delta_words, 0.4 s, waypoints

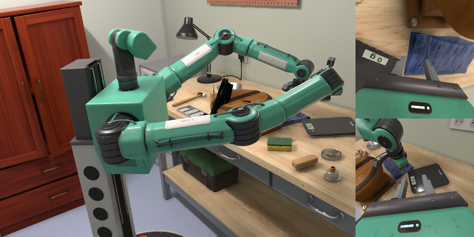R 511 504 1354, 21 50 84, 97 0 -24, 40. L 464 650 1562, -13 97 22, -33 -26 91, 50. Camera 1536, -4 38 93, 99 11 0

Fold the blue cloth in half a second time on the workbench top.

R right 0 L left 1 down 47 away 8 tipaway 0
